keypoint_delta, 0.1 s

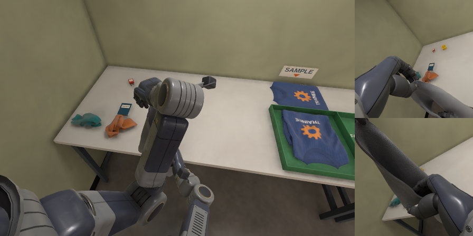R -85 594 324, -91 26 33, 34 -3 94, 19, tips 15 29 124, 21 64 126, 4 63 125, -12 62 122, -27 64 109. L -68 388 380, -14 96 24, 49 28 -83, 0, tips 14 -43 122, 21 -58 125, 4 -57 125, -13 -53 122, -28 -54 109. Base. Head 10 50. Camera 890, 0 77 64, 100 0 0

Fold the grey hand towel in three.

R501501501502499507497499494t500503500i500494500m500495500r500495500l500495500 L500500500t504478490i499516494m500508496r501501499l500500500 B500500500
